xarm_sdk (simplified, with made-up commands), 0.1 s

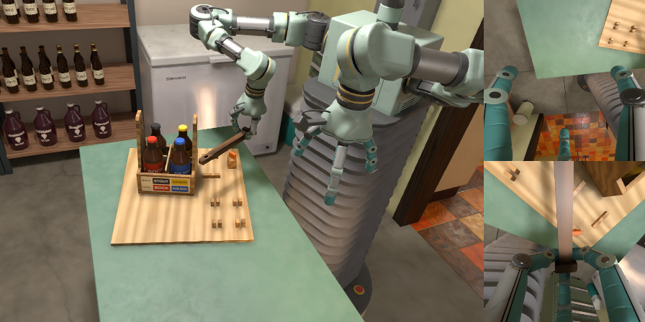R 331 -209 169, 1 -10 -99, -39 -92 9, 17, tips 0 -15 146, 15 9 146, -15 9 146. L 545 245 411, -1 0 -100, 7 -100 0, 142, tips 0 82 147, 71 -41 147, -71 -41 147. Base. Camera 1088 536 860, -57 -56 -61, -75 66 8
right.set_servo_cartesian([331.4, -208.9, 169.2, 174.8, -2.8, -22.6])
right.set_gripper_position(102)
right.move_thumb(0.0, -15.0, 146.0)
right.move_index(14.6, 8.6, 145.8)
right.move_middle(-15.1, 9.2, 145.9)
left.set_servo_cartesian([545.0, 244.6, 411.3, 179.9, 0.4, 3.9])
left.set_gripper_position(850)
left.move_thumb(0.0, 82.0, 146.6)
left.move_index(71.1, -41.0, 146.5)
left.move_middle(-71.1, -41.1, 146.5)
base.move(0.0, 0.0, 0.0)

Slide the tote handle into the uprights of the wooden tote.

right.set_servo_cartesian([330.8, -149.1, 211.0, 174.1, -2.4, -43.4])
right.set_gripper_position(120)
right.move_thumb(0.0, 12.6, 128.2)
right.move_index(-18.2, -10.5, 118.9)
right.move_middle(17.7, -10.7, 120.0)
left.set_servo_cartesian([544.9, 244.9, 411.1, 179.8, 0.4, 3.9])
base.move(0.0, 0.2, 0.0)
